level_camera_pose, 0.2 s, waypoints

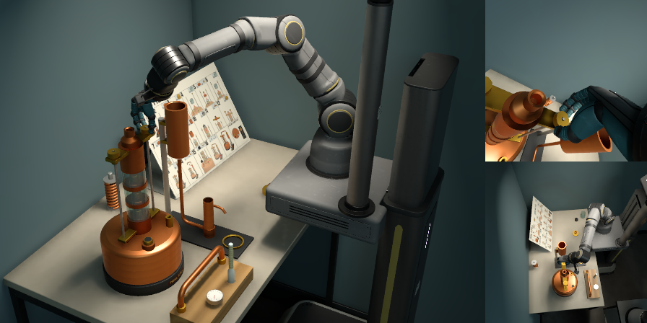R -229 713 1304, 0 100 -1, -64 1 77, 24, tips 9 21 104, 20 57 105, 4 58 105. Base. Camera 1841, 0 53 85, 100 0 0
R443678576500600499436501577024t500500500i500500500m500500500 B500500500

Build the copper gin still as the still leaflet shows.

R443678576500600499404500529027t499499499i500503500m500503500
